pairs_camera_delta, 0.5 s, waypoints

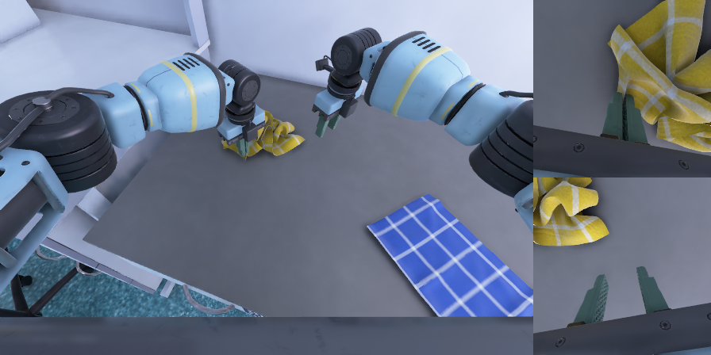R 159 -132 629, -6 52 85, 77 -51 37, 38. L -63 -76 652, -2 56 83, 77 -51 37, 2. Base. Head 0 54. Camera 1264, 0 -58 -81

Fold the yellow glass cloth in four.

R: position x=-55 y=-5 z=+17 rotation rx=+0.0 ry=+0.6 rz=+0.8 grip=-1 | L: position x=-25 y=-4 z=-19 rotation rx=-0.4 ry=+4.0 rz=+5.0 grip=-2 | base forward=+0 left=+0 turn_left=+0.0
